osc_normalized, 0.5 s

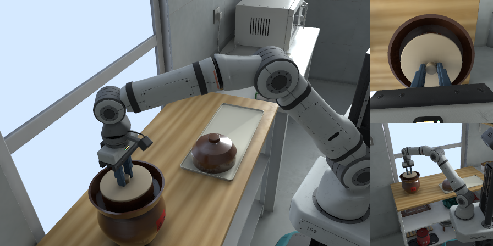R 489 -465 212, 0 0 -100, 98 20 0, 24. Base. Camera 897 75 819, -65 -52 -56, -60 80 -5

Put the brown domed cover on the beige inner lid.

[-0.005, 0.001, 0.018, 0.000, 0.000, 0.000, 0.29, 0.000, 0.000, 0.000]
